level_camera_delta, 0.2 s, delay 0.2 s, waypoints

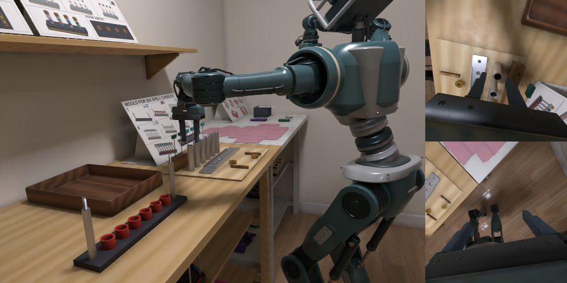R 439 34 1448, 0 100 0, 80 0 60, 110. L -95 245 1116, 0 100 -1, -91 0 41, 42. Base. Camera 377, -1 23 97, 100 5 0

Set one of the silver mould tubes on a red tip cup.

R500501500 L496530501500500500490 B500499500
